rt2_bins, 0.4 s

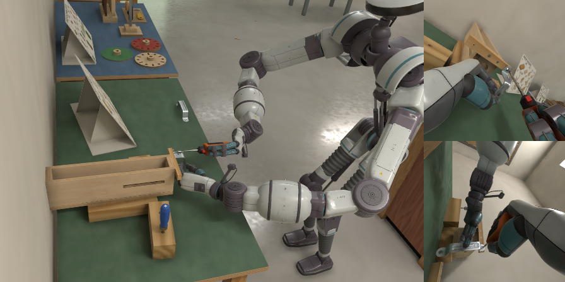R 774 117 965, 99 7 -9, -2 88 48, 36, tips 19 29 152, 29 84 155, 6 86 154. L 870 129 900, 5 -96 -26, -100 -5 0, 2, tips 21 -45 153, 29 -68 154, 6 -67 155. Base. Camera 1193 1219 1888, -29 -75 -60, -96 26 13

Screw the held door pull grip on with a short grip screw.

0 125 128 129 128 128 128 211 128 128 128 128 128 128 128 128 128 128 128 128 128 128 128 255 128 128 128 128 128 128 128 128 128 128 128 128
